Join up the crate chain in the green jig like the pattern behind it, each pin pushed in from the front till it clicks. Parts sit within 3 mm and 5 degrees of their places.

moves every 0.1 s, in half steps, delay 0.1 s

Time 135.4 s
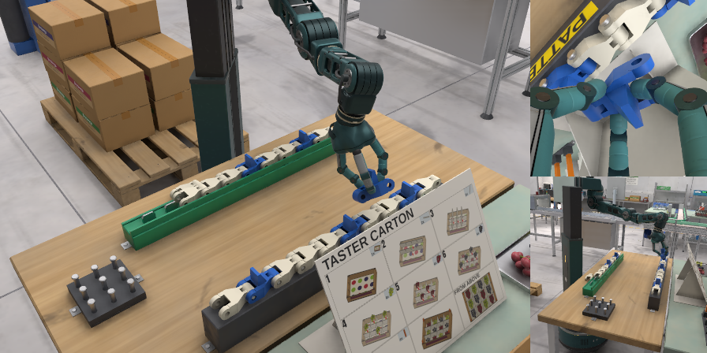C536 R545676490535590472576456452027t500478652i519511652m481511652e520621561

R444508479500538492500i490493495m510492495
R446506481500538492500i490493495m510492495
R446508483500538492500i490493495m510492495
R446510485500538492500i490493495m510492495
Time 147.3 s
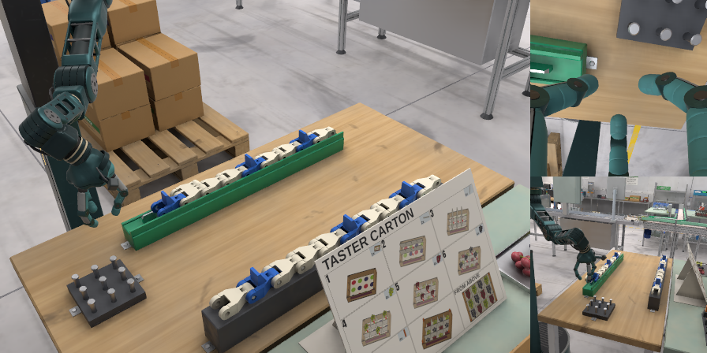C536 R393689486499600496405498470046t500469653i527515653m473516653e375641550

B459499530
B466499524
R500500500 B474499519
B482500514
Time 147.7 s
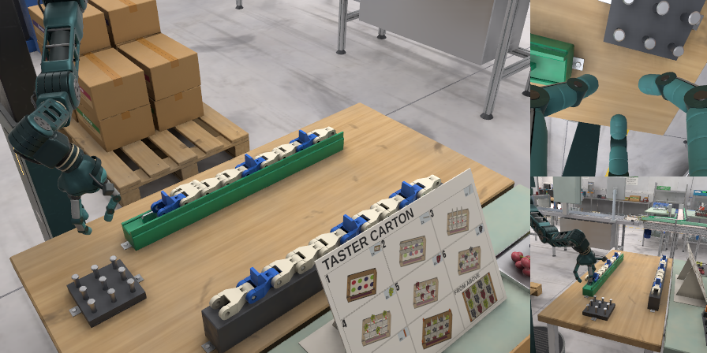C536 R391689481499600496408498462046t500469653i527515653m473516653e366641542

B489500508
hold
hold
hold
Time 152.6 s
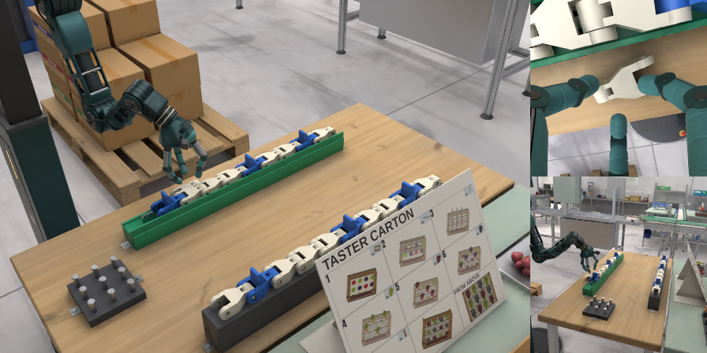C536 R433708547512598484402514510044t500470653i526515653m474515653e369689598

R496546502502500502500
R496532504
R498514504504504504500
R496504508508508510500
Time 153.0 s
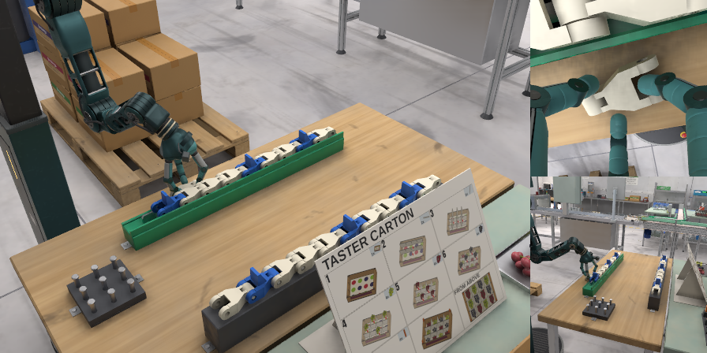C536 R432717548511598485401513511044t500470653i526515653m474515653e366690601

R494496510514512514500
R492494512516512516500
R492496510514510514500
R496496506510508510500
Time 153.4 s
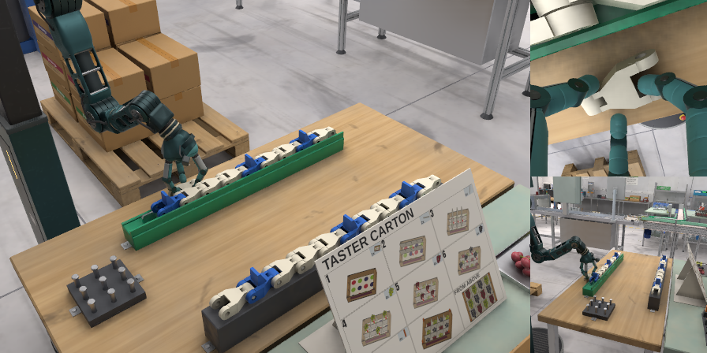C536 R431718550502600493402503518044t500470653i526515653m474515653e370689599

hold
R498498502
hold
hold
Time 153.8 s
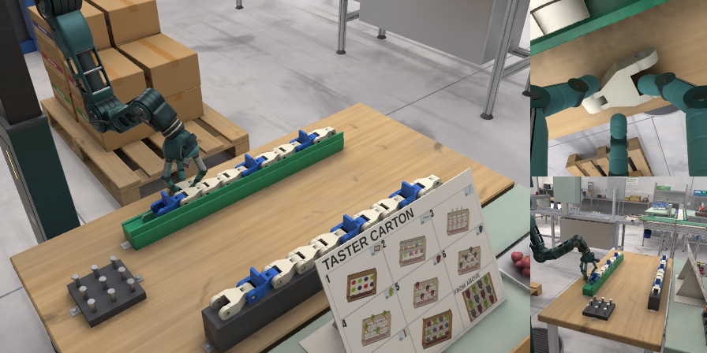C536 R430717551497600497402498522044t500470653i526515653m474515653e372688597

hold
R500500498500502500500
R502500496500504500500
R502500492500506500500
R500502492500508500500
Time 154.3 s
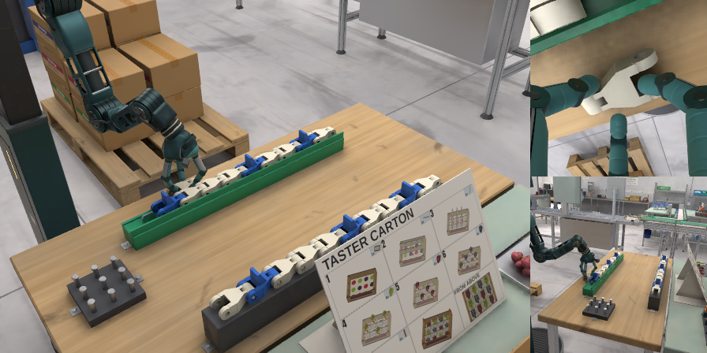C536 R430717551497600497403498523044t500470653i526515653m474515653e372688597

R500502494500508500500
R500500496500506500500
R500500498500504500500
hold
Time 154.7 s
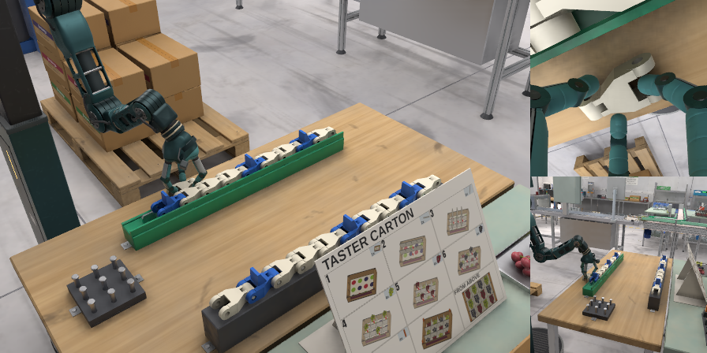C536 R430717549497600497404498528044t500470653i526515653m474515653e372688597

hold
Rt500503500i497498500m503498500
Rt500505500i495497500m505497500
Rt500505500
Rt500505500i495497500m505497500
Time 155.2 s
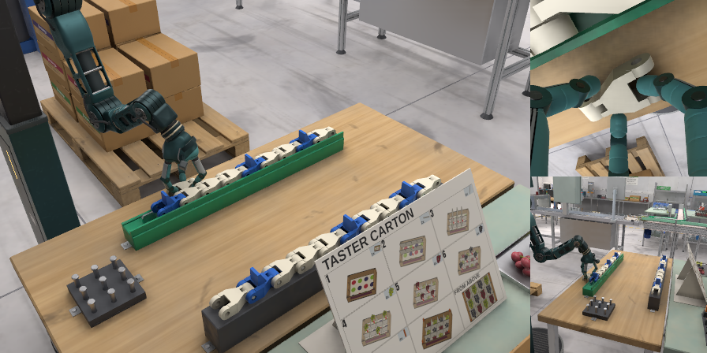C536 R430717549497600497404498529039t500472653i524514653m476514653e372688597

Rt500505500i495497500m505497500
Rt500505500i495497500m505497500
Rt500501499i499499499m502499499
Rt500506497i493496496m508496496
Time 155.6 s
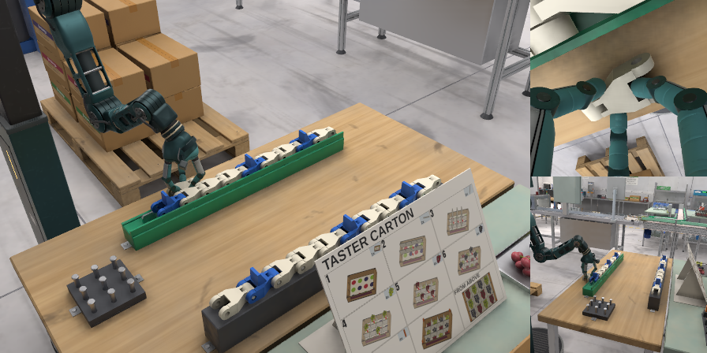C536 R430717549497600497404498529029t500477653i520511653m480512654e372688597

Rt500511495i487492493m514492493
Rt500514494i483490491m518490490
Rm517490491
hold
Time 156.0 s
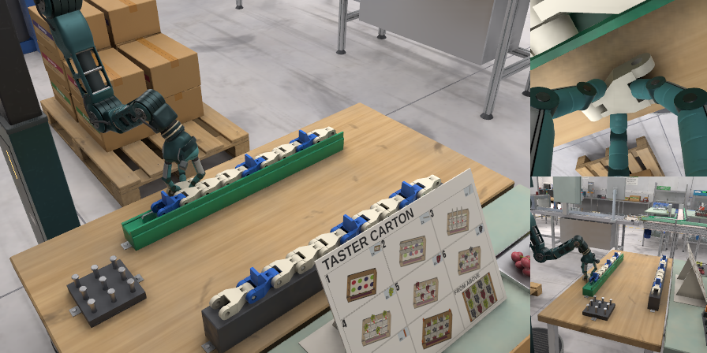C536 R430717549497600497404498529027t500478652i518511652m481511652e372688597

hold
R500492500
R500484498
R498466496
R492450492
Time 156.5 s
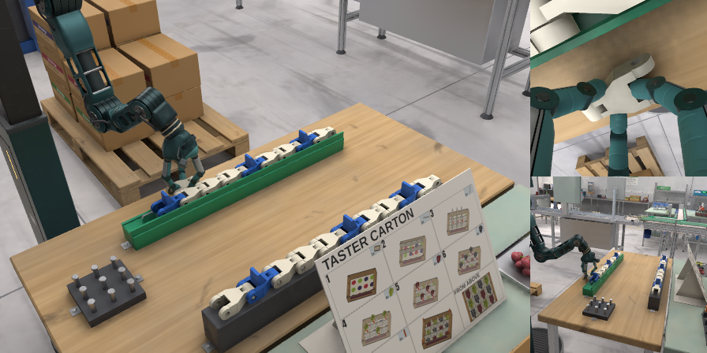C536 R430716549497600497404498529027t500478652i518511652m481511652e372688596

R479440477500502502500
R463444461500504502500
R449450443500506502500
R440456431500506504500
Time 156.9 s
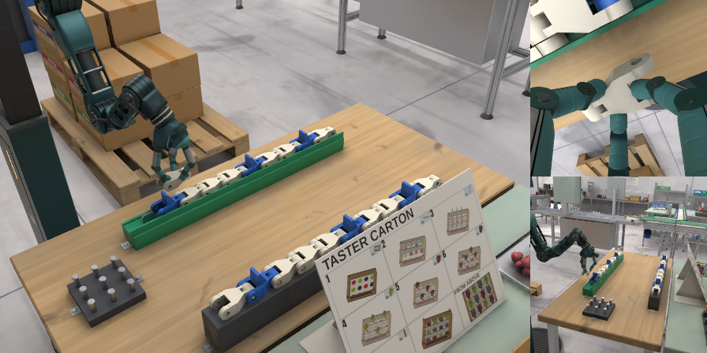C536 R425704543496600497405498531027t500478652i518511652m481511652e375685591

R436462422
R440468421500504502500
R450474419500506500500
R462482415500506500500
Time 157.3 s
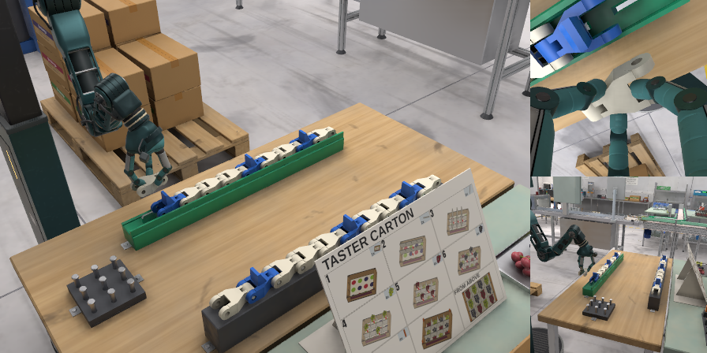C536 R413697529495600497406496534027t500478652i518511652m481511652e373681580

R486494416500506500500
R510504422500506498500
R523510445
R525510469498502498500
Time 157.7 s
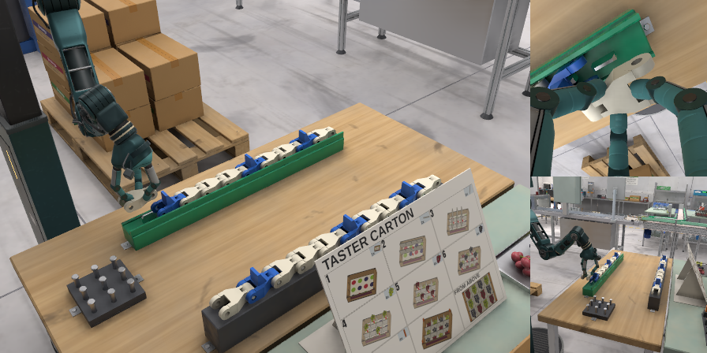C536 R410696510496600499408496538027t500478652i518511652m481511652e373674569

R516506488
hold
R502498502498500498500
hold
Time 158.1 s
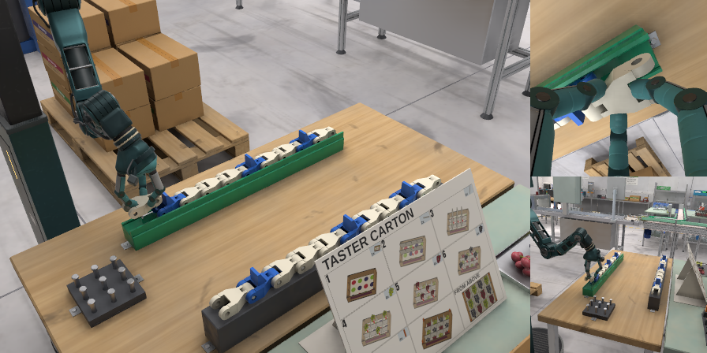C536 R413697507496600498408497539027t500478652i518511652m481511652e374672567

R500500500
hold
R502502500
R504504502
R504506504502500498500
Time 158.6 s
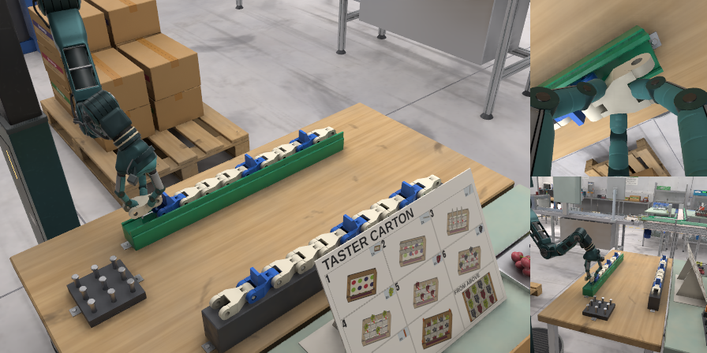C536 R413697507497600498408498539027t500478652i518511652m481511652e374673567

R504508504
R504508502502500498500
R502506500
R500508500
